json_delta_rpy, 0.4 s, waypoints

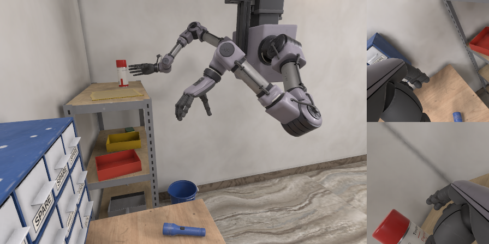R 619 -509 1415, 89 45 -7, 45 -89 0, 96, tips 15 -12 123, 26 105 124, 5 106 125, -16 106 122, -40 102 103. L 443 286 1285, 0 0 -100, -100 0 0, 96, tips 15 12 123, 26 -105 124, 5 -106 125, -16 -106 122, -40 -102 103. Base. Camera 657 966 1492, -23 -92 -31, -97 25 -2

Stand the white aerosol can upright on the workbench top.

{"right": {"position": {"x": 2.2, "y": 0.0, "z": 1.8}, "rotation": {"roll": 0.0, "pitch": -0.2, "yaw": 0.0}, "thumb": {"thumb_x": 0.0, "thumb_y": 0.1, "thumb_z": 0.0}, "index": {"index_x": 0.0, "index_y": -0.1, "index_z": 0.0}, "middle": {"middle_x": 0.0, "middle_y": -0.1, "middle_z": 0.0}, "ring": {"ring_x": 0.0, "ring_y": -0.1, "ring_z": 0.0}, "little": {"little_x": 0.0, "little_y": -0.1, "little_z": 0.0}}, "left": {"position": {"x": 2.6, "y": -0.1, "z": 1.3}, "rotation": {"roll": 0.0, "pitch": -0.1, "yaw": 0.0}}, "base": {"forward": 44.9, "left": -0.1, "turn_left": -0.9}}
